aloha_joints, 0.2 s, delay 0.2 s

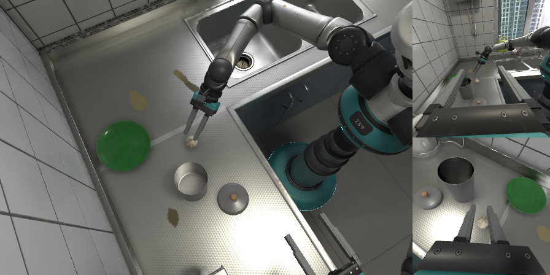R joints 41 73 -47 112 -110 47 8, 483 -254 943, 61 31 -72, 46 -89 1, 26. L joints 39 46 -6 93 -48 86 -54, 399 149 1169, 1 -100 -7, -100 -1 -1, 80. Torso joints 241. Camera 612 78 1831, -17 -31 -93, -88 48 0
[0.673, 0.802, -0.105, 1.627, -0.830, 1.494, -0.935, 1.00, 0.716, 1.272, -0.828, 1.946, -1.919, 0.817, 0.145, 0.33, 0.241]

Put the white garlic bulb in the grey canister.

[0.673, 0.802, -0.105, 1.627, -0.830, 1.494, -0.935, 1.00, 0.360, 1.422, -0.836, 2.012, -2.425, 0.381, 0.616, 0.92, 0.241]
